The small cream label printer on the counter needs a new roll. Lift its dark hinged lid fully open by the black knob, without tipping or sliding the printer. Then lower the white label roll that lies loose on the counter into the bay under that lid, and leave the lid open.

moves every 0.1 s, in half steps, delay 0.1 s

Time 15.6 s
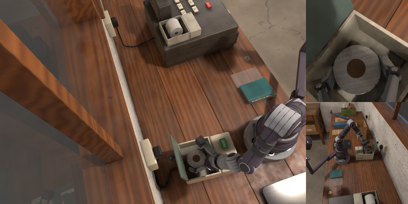C562 R514698295452584525546500589066e556619298

R500502500
hold
hold
R500502500500500500510
hold
hold
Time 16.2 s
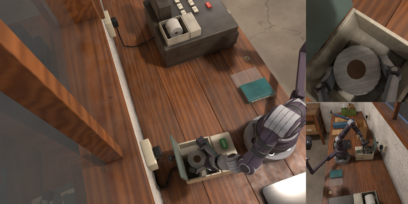C562 R514699295452584525546500589066e556620297

hold
hold
hold
R500490500
R500472500
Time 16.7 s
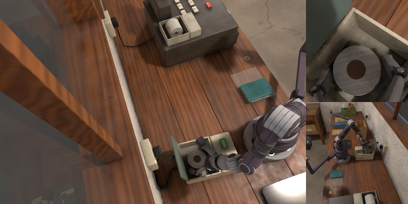C562 R514699295452584525546500589076e556620297

R500442500
R502414500
R506390501500500500505
R511376504502500502500
R519372505503500505511
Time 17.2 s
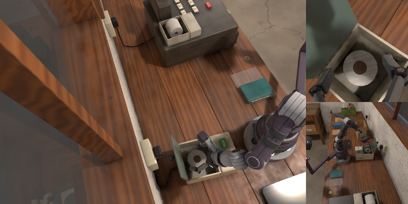C562 R514684295451584525546500589076e562614302

R527374507503500507500
R529388507503500507507
R527410507
R519438505
R512464502502502502500
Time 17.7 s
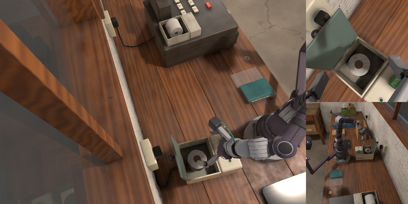C562 R519662297448581526545500589090e576608310

hold
hold
hold
hold
hold
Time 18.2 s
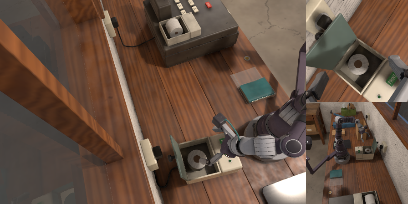C562 R520659297448581527546500589090e577607311

hold
hold
hold
hold
hold
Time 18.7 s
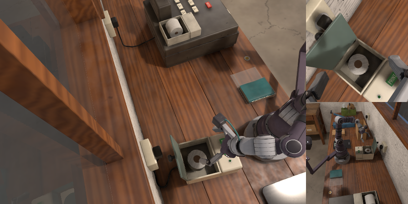C562 R520659297448581527546500589090e577607311

done
